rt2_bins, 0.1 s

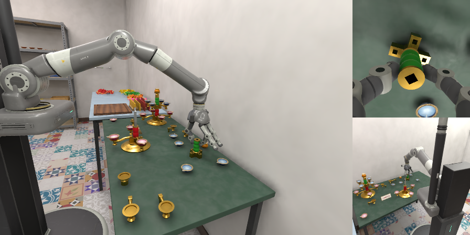R 778 30 85, 2 -3 -100, 64 -77 4, 27, tips 0 -27 176, 30 118 163, 0 23 178, -30 121 160. Base. Camera 493 -761 455, 20 94 -28, 98 -19 5

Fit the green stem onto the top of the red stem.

0 127 128 135 128 128 128 237 128 129 128 128 126 130 128 127 128 128 126 130 128 128 128
